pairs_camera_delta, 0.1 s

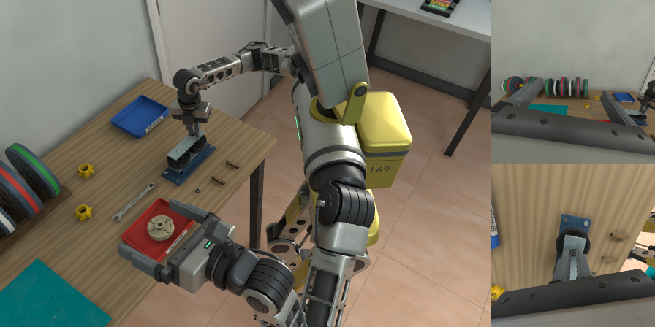R -167 -101 1324, 1 63 77, 98 14 -13, 12. L -148 102 652, -87 -34 37, 50 -49 71, 110. Base. Camera 1069, 0 -63 -77

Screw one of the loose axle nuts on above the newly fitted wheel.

R: position x=+0 y=+0 z=+0 rotation rx=+0.0 ry=+0.0 rz=-0.1 grip=+15 | L: position x=+0 y=+0 z=+0 | base forward=+0 left=+0 turn_left=+0.0
